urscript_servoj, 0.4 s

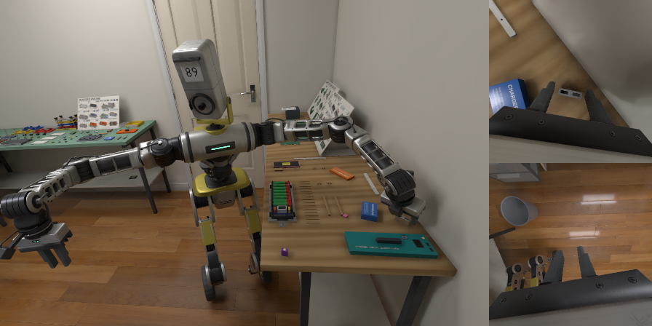R joints 63 88 -51 88 -91 102 10, 361 -539 92, 0 0 -100, -17 -99 0, 27. L joints 104 52 -125 61 -97 88 -63, 487 544 30, -17 47 -87, 94 33 -1, 58. Torso joints 311. Base. Camera 969 -100 612, -87 19 -46, 26 96 -9
servoj([1.0965, 1.5325, -0.8969, 1.5419, -1.5961, 1.7750, 0.1721]) # right
rq_move(193) # right
servoj([1.8216, 0.9051, -2.1799, 1.0656, -1.7017, 1.5309, -1.0922]) # left
rq_move(120) # left
set_torso([0.311])
set_base([0.000, 0.000, 0.0000])

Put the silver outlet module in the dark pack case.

servoj([1.8197, 0.9052, -2.1799, 1.0635, -1.7020, 1.5286, -1.0935]) # left
rq_move(213) # left
